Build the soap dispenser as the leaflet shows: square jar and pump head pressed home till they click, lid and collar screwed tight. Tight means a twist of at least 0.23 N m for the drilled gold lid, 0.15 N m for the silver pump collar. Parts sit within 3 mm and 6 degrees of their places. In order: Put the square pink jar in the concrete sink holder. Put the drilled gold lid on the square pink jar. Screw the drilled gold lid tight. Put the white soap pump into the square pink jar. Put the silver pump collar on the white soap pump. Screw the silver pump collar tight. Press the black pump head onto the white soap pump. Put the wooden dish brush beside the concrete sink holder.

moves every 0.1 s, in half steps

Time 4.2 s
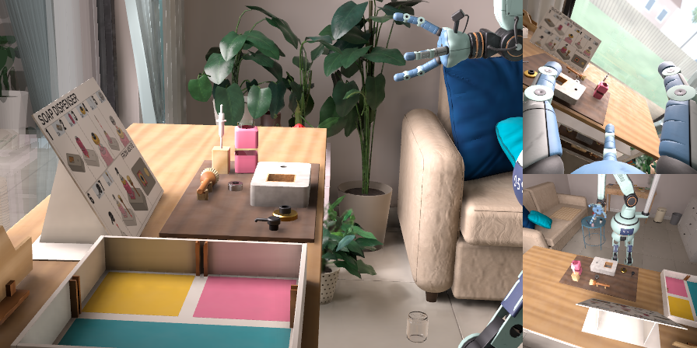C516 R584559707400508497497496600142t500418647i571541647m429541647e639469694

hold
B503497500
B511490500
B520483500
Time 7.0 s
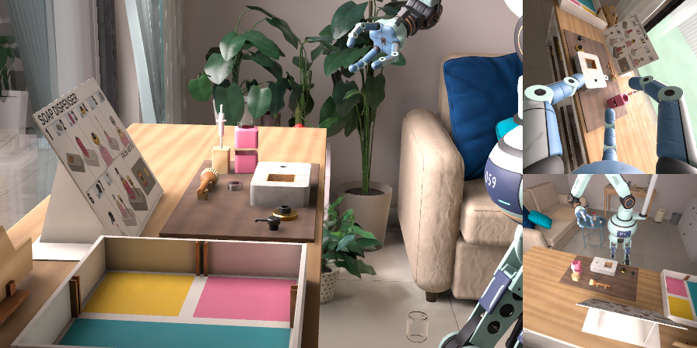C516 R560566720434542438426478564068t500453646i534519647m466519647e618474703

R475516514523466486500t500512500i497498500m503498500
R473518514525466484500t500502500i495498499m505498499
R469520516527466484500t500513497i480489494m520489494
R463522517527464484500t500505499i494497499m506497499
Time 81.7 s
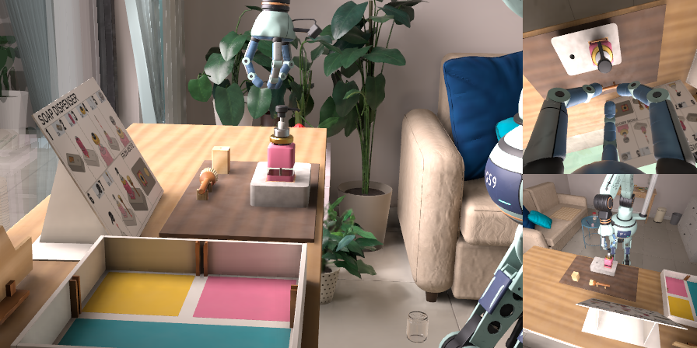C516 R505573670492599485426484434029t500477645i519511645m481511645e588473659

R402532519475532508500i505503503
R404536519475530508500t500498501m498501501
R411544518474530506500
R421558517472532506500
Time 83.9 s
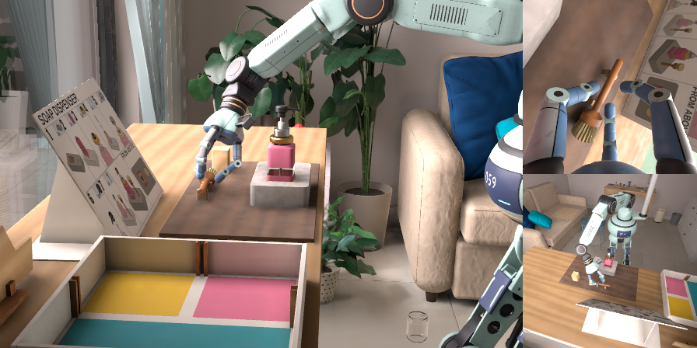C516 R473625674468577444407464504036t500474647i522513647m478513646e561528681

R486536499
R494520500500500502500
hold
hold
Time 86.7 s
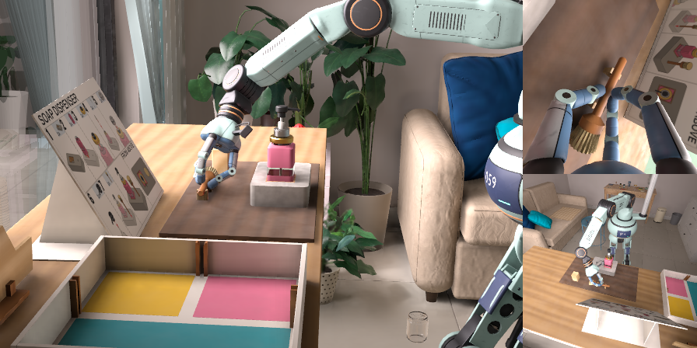C516 R472628675468576444407464504009t500483646i508507644m494508644e561534681

Rt500488500i511505501m485505501
Rt500489500i512505502m482506502
Rt500495500i510504502m486504502
Rm494501502
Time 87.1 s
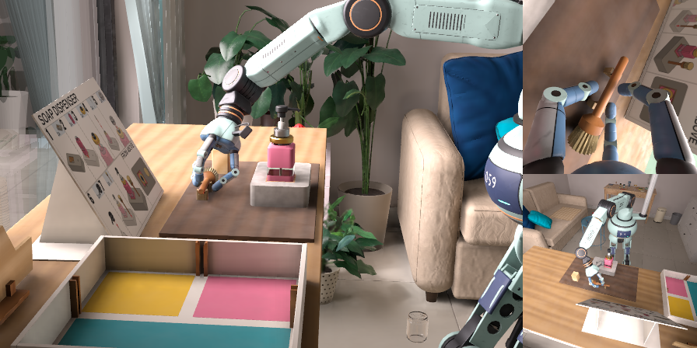C516 R472628674468576444407464504035t500472646i519512646m478514646e561535681

Rt500502501i503501501
hold
Rm501499500
Ri501500500
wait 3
R500502502t500506500i496497500m505498500
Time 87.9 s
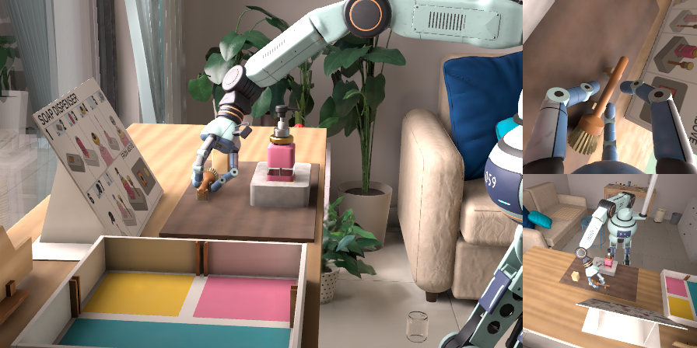C516 R472628674468576444407464504036t500474647i522513646m477513647e561535681

hold
Rt500506500m505497500
Rt500506500i496498500m505497500
R500500500t500506500i496498500m505497500
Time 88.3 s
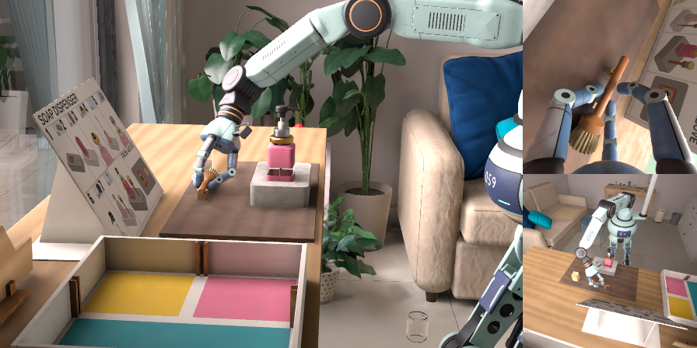C516 R472629675468576444407464504024t500481647i518510647m482511647e561535681

Rt500506499i496498500m505496499
Rt500501499i496498500m506496499
Ri500499500m506496499
Rm506495499
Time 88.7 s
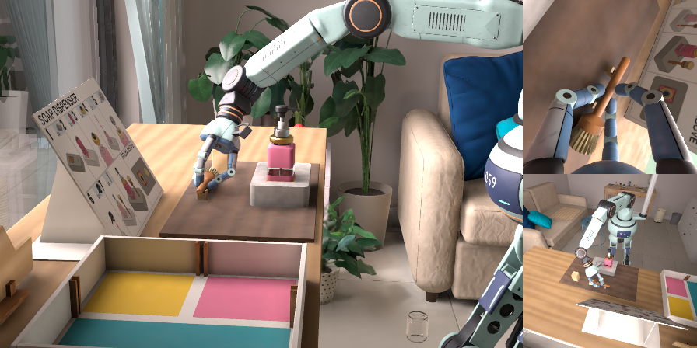C516 R472629675468576444407464504017t500483647i515509647m488509647e561535681

Rm505495499
Ri498499499m502497498
Rt500508496i490494495m509493494
R500500500t500515493i482490490m516488489
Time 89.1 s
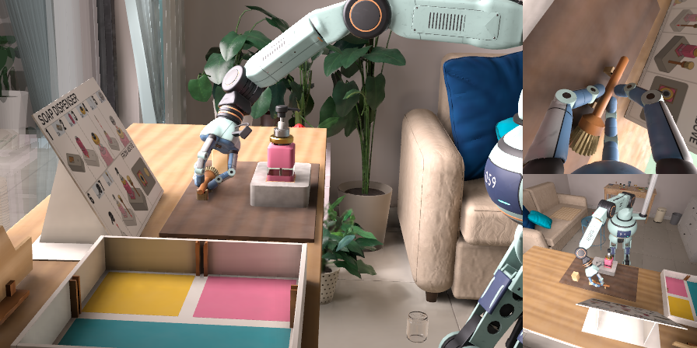C516 R472629675468576444407464504012t500483646i512508645m491508646e561535681

Rt500518491i480488488m519486486
Rt500518491i486488490m516486488
Rt500514493i498491497m508490494
Rt500513494
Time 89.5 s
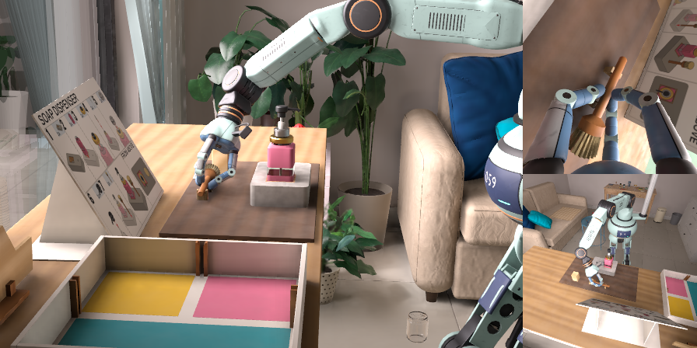C516 R472629675468576444407464504008t500483646i506507644m494507645e561535681

Rt500514493i499490497m507489494
hold
R500496500500502500500
R500476500498502498500t500515492i500489497
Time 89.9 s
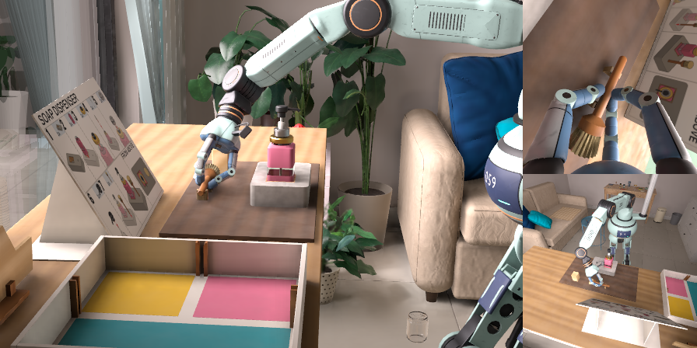C516 R472628675467576444407464505008t500483647i507507644m494507645e561535681

R502454500496508496500t500516492m506488494
R512444505489528483500
R525442510478550468500i501489498
R537446513473560460500i501488498
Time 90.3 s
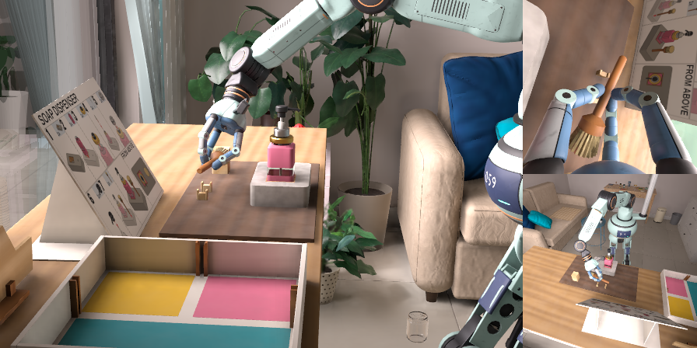C516 R475616676465576445407481533008t500483647i507507644m494507645e563522681

R545450515469564458500t500518491i499487496m508486492
R549452517467566458500t499519489i497485494m510485490
R551452518467566458500i496485494
R551454518467564458500t499520489m510485490
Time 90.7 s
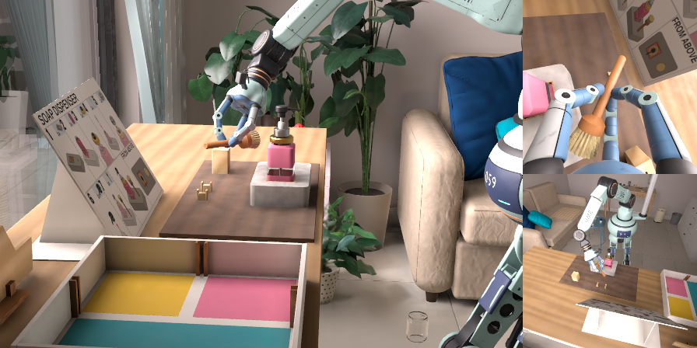C516 R486605680460574445435520574008t500482646i507506644m494506645e569506682

R551454518465564457500i497485494m509485491
R553454520465564457500
R551454520465562459500
R551454518463562459500
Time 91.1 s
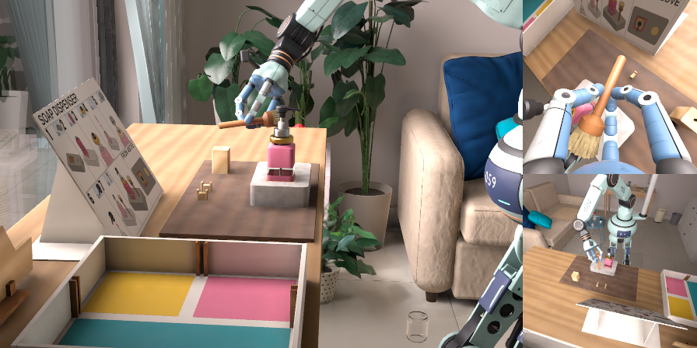C516 R497595684456572446487554583008t500482646i508506644m494506645e578492683

R551454518461560459500
R551454520459562457500t499521489i498485495m508484491
R549456517459562459500
R547464515459560459500
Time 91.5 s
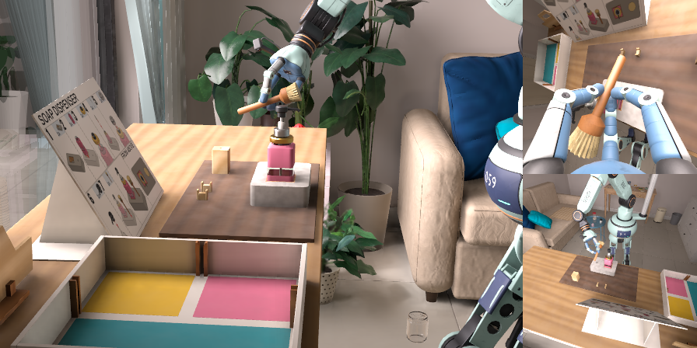C516 R508585688452569446541572556008t500482646i508506644m494506645e586482683

R543474515459560459500
R535490512457560459500
R529502510457558459500m507484491
R524516508455558459500
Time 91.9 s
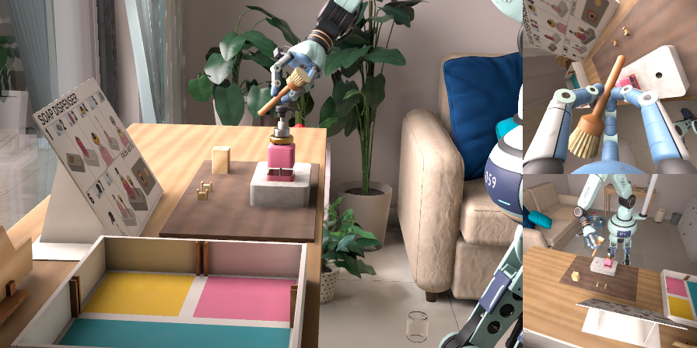C516 R515583690449567447574566513008t500482646i508506644m494506645e591478684

R518530507455558459500
R512546505455558459500
R506556502455556461500
R504562500454554463500t499522488i499486495
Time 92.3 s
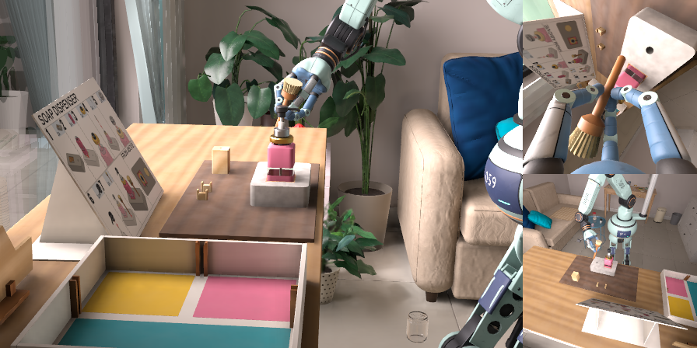C516 R518594691445564447582531453008t500482646i508506644m494505645e589482688

R502562500456550465500
R500548500468538474500
R500530500479526483500
R502516500489514491500t499519490i500488497m505486494
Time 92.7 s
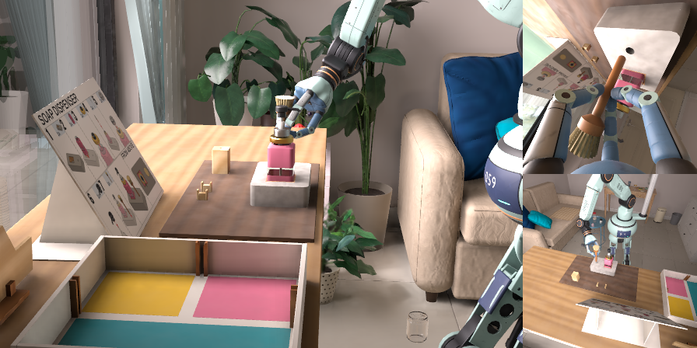C516 R518603691443563447570504429008t500482646i508506644m494505645e585489691

R500508500496506496500t499516492i502490498m503489495
Rt499516492
Rt499516492
hold
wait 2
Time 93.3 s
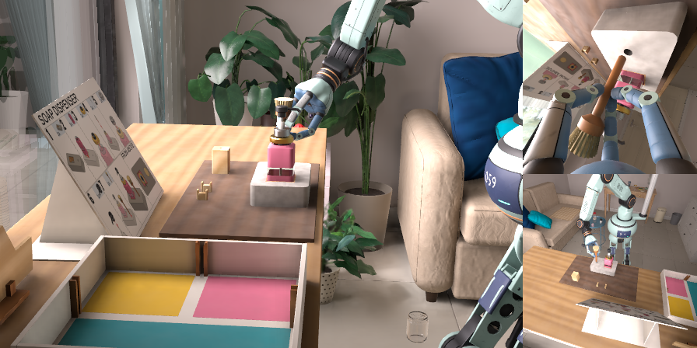C516 R518604691443563448569503428008t500482646i508506644m494506645e585489692

R502510498498500500500
R504520496498500498500
R504524498
R502522498
